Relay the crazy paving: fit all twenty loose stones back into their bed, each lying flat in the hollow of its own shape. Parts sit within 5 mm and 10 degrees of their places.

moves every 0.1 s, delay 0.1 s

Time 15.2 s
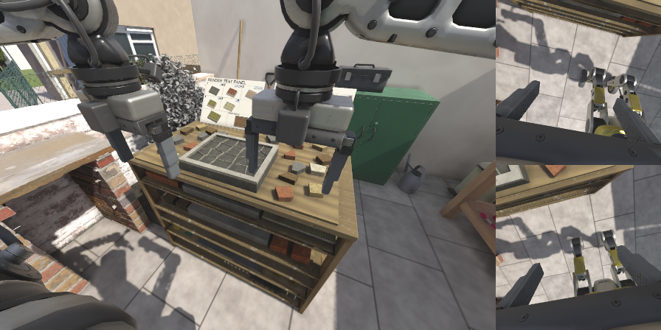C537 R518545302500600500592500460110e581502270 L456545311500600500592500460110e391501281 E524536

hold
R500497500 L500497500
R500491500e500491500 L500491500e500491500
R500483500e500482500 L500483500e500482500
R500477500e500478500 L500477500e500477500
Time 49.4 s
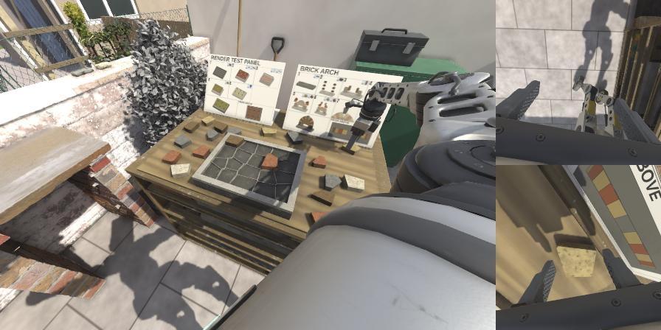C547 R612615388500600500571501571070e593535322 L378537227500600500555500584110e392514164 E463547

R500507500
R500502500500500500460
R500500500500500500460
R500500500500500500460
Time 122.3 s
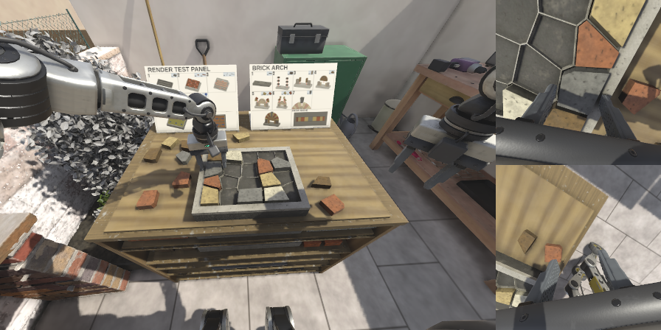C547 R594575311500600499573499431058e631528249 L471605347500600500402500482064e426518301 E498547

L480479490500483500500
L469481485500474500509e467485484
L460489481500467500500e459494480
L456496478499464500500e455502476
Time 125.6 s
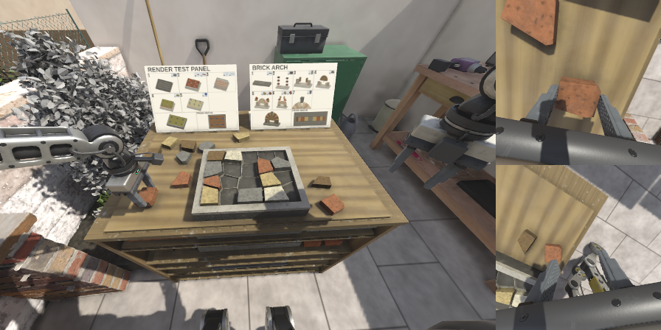C547 R594574310500600499573499431058e631528249 L422610321500600500501500400058e383525269 E498547

L524464499500534500500
L526473498500536500500
L527483498499538500500
L526492499500538500500e513492515
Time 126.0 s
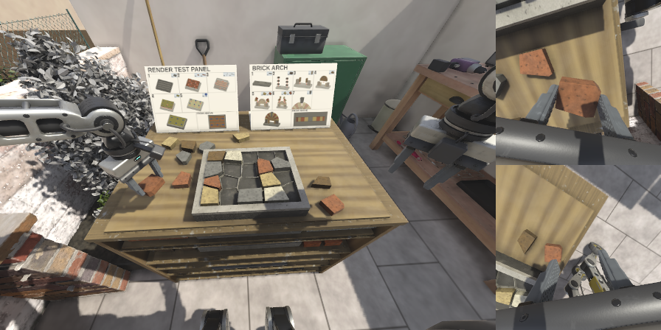C547 R594575310500600499573499431058e631528249 L434595321500600500447500415058e386519273 E498547

L527498499500537500500e512496515
L527500498500537500500e512499515
L526500498500538500500e515498516
L526500499500538499500
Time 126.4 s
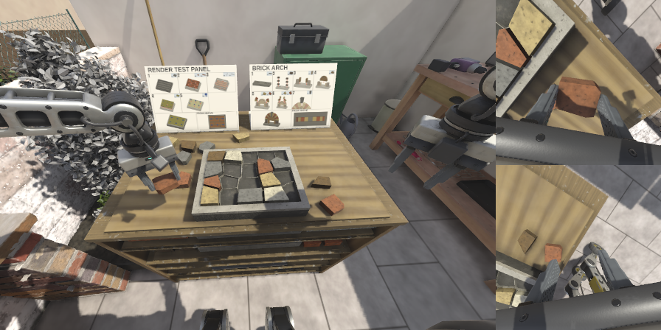C547 R594575311500600499573499431058e631528249 L444594320499600500412500452058e390517278 E498547

L526500499500537499500
L526500499500537500500
L527500498500537500500
L527502498500537500500
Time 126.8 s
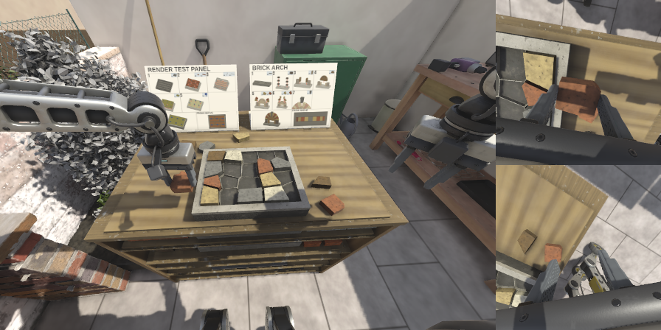C547 R594575310500600499573499431058e631528249 L458594320500600500401500516058e399517287 E498547

L526503499500538500500e520499515
L526504499500538500500
L526504499500537500500
L526505498500537499500
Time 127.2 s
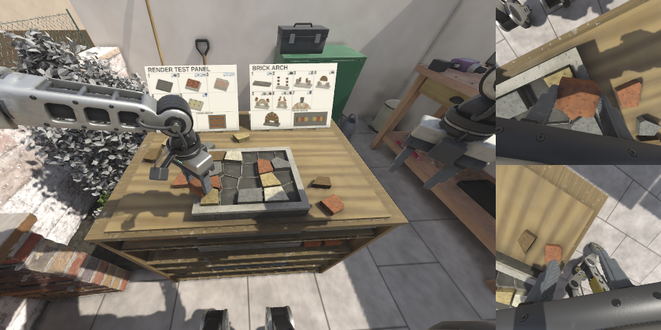C547 R594575311500600499573499431058e631528249 L470596319499600500426500567058e408518293 E498547

L526505498500537499500
L525504499500536500500
L523503499500533500500
L518502499500525500500e517499507
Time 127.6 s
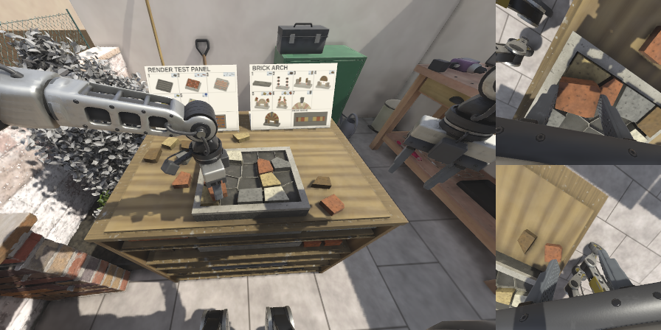C547 R594575310500600499573499431058e631528249 L481598319500600500473500596058e417521298 E498547

L511501500500517500500e511497504
L505500500500508499500e503500501
L502500499500502499500
hold
